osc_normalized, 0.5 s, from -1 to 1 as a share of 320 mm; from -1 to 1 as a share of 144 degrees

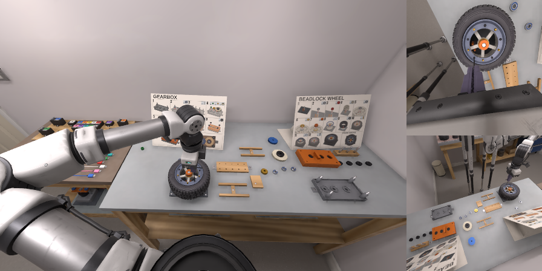R 576 37 172, 0 0 -100, 99 -14 0, 2. Base. Head 0 42. Camera 253 0 627, 74 0 -67, 0 -100 0

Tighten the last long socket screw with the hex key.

[0.000, 0.000, -0.009, 0.000, 0.000, 0.002, 1.00, 0.000, 0.000, 0.000, 0.000, 0.000]
